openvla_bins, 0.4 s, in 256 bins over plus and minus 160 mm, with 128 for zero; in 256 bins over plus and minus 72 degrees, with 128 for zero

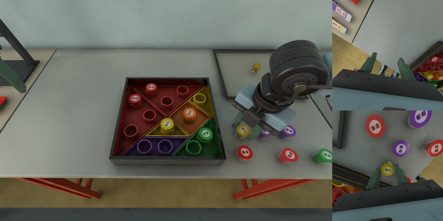R 213 52 432, 0 58 82, 65 62 -44, 38. L -341 -39 325, 1 58 82, 91 -34 23, 60. Base. Head 0 55. Camera 421, 0 -58 -82

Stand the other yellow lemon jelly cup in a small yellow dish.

128 128 128 128 128 128 76 128 128 128 128 128 128 139 128 128 128 128 128
